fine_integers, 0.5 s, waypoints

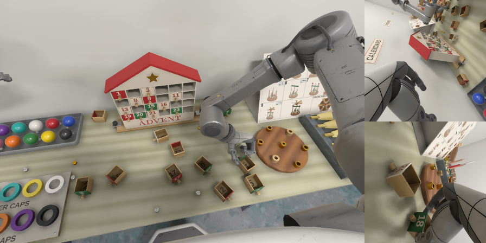R 375 -298 32, -53 -17 -83, 30 -95 0, 25, tips 14 21 134, 17 76 135, 7 47 72, -11 44 64. L 588 426 342, 62 8 -78, -14 99 -1, 34, tips 13 -16 134, 16 -86 135, 7 -47 80, -11 -43 71. Base. Camera 128 -12 660, 59 -11 -80, -18 -98 0
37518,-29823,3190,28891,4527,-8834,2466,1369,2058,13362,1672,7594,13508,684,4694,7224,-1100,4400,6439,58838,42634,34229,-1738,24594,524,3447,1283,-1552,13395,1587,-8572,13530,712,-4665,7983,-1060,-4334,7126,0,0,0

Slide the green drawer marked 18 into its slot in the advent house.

37991,-29387,7038,28478,5670,-8578,1050,1369,3457,13164,1832,6266,13195,684,4796,6823,-1102,4558,6042,58848,42638,34225,-1624,24573,558,3565,1246,-1524,13375,1590,-8625,13523,713,-4666,7993,-1058,-4333,7136,31,-64,0
